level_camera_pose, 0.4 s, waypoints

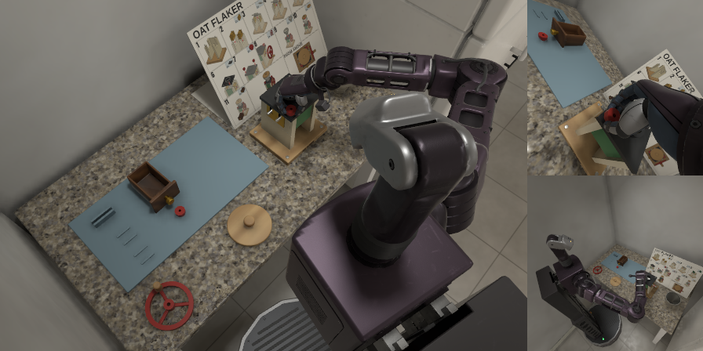R 68 824 660, 1 100 0, -92 1 40, 18, tips 11 23 104, 19 53 105, 6 54 105, -8 34 50, -18 33 45. Base. Camera 1001, 0 87 50, 100 0 0
R517706415501600500408501540018t500500500i500500500m500500500r500500500l500500500 B500500500

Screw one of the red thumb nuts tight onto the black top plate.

R517706415500600500446500584004t504520494i499490497m499489496r500501498l500501498
